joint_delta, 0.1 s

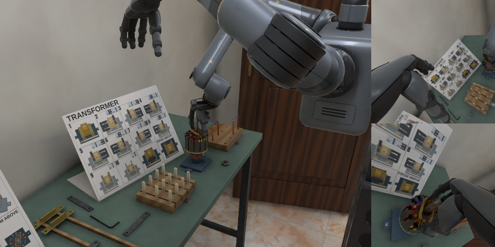R joints 109 27 -115 97 -104 73 -48, 494 -25 150, 0 -2 -100, 78 -62 1, 40, tips 17 8 124, 27 84 125, 6 45 65, -13 42 58. L joints 74 107 -42 119 116 -71 9, 499 289 515, 0 0 -100, -87 50 0, 96, tips 17 13 122, 29 -106 123, 6 -107 125, -18 -107 121. Torso joints 729. Base. Camera 16 1016 704, 41 -81 -42, -89 -46 0

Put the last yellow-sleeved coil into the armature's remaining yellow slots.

R499498500499499499501496t500501500i500498500m500500500r500499501 L500501500500501500500500 B500500500
